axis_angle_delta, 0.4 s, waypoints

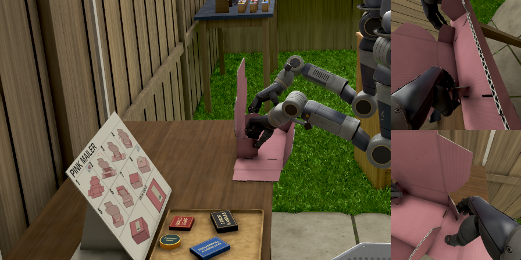R 475 -176 830, 1 57 -82, 100 -2 0, 71, tips 15 4 124, 21 90 125, 4 89 125, -12 90 122, -28 92 108. L 513 86 816, 55 20 -81, -37 93 -2, 0, tips 16 -39 106, 19 -53 106, 7 -45 62, -10 -43 56, -22 -42 51. Base. Camera 391 1927 1595, 16 -92 -36, -99 -14 -7

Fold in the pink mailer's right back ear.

right position: 0.0 3.2 0.1; rotation: 0.38 0.09 0.92 0.4; gripper: 7.0; thumb: 0.0 0.0 0.0; index: 0.1 -0.2 0.1; middle: 0.0 0.0 0.0; ring: 0.0 0.0 0.0; little: 0.0 0.0 0.0
left position: 0.0 0.0 -0.1; rotation: 0.08 0.99 0.13 0.4; thumb: 0.4 -2.0 -1.4; index: 0.4 1.7 -1.2; middle: 0.0 0.1 0.2; ring: 0.0 0.0 0.0; little: 0.0 0.0 0.0
base: 0.0 0.0 0.0
